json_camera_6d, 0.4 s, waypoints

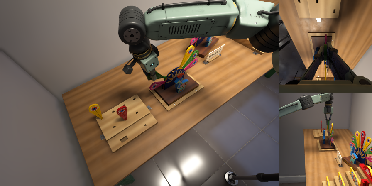R 54 -70 556, 30 41 86, -54 -67 51, 5. Base. Camera 602, -9 -55 -83
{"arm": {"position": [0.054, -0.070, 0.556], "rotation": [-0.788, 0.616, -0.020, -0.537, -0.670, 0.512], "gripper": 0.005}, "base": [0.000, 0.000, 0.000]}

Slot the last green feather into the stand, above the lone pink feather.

{"arm": {"position": [0.065, -0.071, 0.568], "rotation": [-0.789, 0.614, -0.022, -0.538, -0.672, 0.509], "gripper": 0.000}, "base": [0.000, 0.000, 0.000]}
